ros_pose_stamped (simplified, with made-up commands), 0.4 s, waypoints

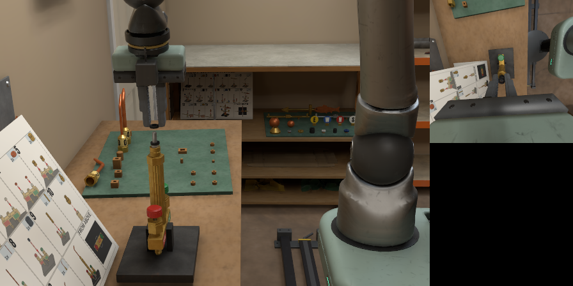R 443 92 264, 0 -14 -99, -100 -1 0, 14. Base. Camera 291 985 549, 5 -94 -35, -100 -5 -2
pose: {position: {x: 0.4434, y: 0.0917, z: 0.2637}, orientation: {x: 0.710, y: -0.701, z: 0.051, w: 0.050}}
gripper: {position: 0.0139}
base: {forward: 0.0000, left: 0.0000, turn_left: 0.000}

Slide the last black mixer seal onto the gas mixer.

pose: {position: {x: 0.4438, y: 0.0950, z: 0.2571}, orientation: {x: 0.710, y: -0.701, z: 0.051, w: 0.050}}
gripper: {position: 0.0000}
base: {forward: -0.0001, left: 0.0000, turn_left: 0.000}
